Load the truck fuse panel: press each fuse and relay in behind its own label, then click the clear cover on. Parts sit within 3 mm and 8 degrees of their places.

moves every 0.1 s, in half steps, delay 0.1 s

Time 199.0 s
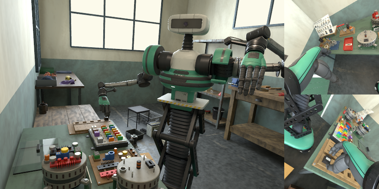C513 R436618595500600498541498409036t515521624i524572626m507571625r490540566l479539559e502555624 L589526419501600500549499587096t515512623i521394624m504394625r487393622l472396602e673506476

R501510499
R500520497
R500526497501500501500
R499524499
R500516500
hold
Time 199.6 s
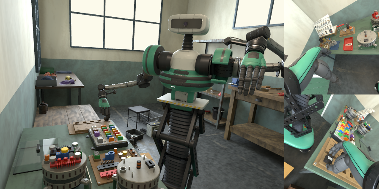C513 R436623594499600499541499409036t515521624i524572626m507571625r490540566l479539559e502556622 L589526419501600500549499587096t515512623i521394624m504394625r487393622l472396602e673506476

hold
Rt500503500i500496500m500498501
Rt500505500i500494500m500496501
Rm500496500
Rt500504500i500494500m500494500
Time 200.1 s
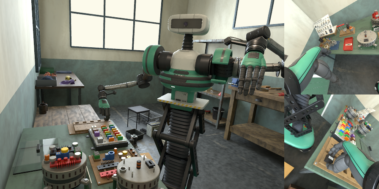C513 R436624594499600499541499409029t515525624i524568626m507569626r490540566l479539559e502556622 L589526419501600500549499587096t515512623i521394624m504394625r487393622l472396602e673506476

Rt500504500i500494500m500494500
Rt500499500i500499500
Rt501508498i499495498m499497498r500500499
Rt502523493i498489496m499491495r500500497l500500498
Rt504537485i498482493m499485492l501500497
